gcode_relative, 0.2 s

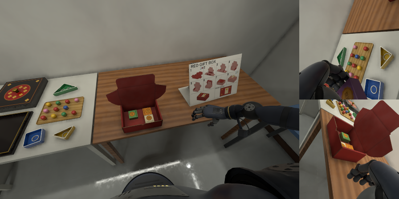R 378 -337 918, 11 9 -99, 52 84 14, 73, tips 15 5 125, 21 92 126, 4 94 125, -13 95 122, -28 96 107. L 341 582 1062, 14 28 -95, -89 46 1, 53, tips 15 -12 124, 21 -80 125, 4 -80 125, -13 -81 122, -27 -76 109. Base. Head -9 52. Camera 125 -12 1488, 61 -9 -78, -15 -99 0

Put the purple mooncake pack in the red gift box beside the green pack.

T1 G91 G1 X20.6 Y10.0 Z1.1 A4.9 B4.8 C-3.6 S80.2
T1 M100 (thumb) 0.0 -3.5 1.0
T2 G91 G1 X11.4 Y-43.3 Z-13.2 A-0.2 B-0.4 C-4.7 S37.7
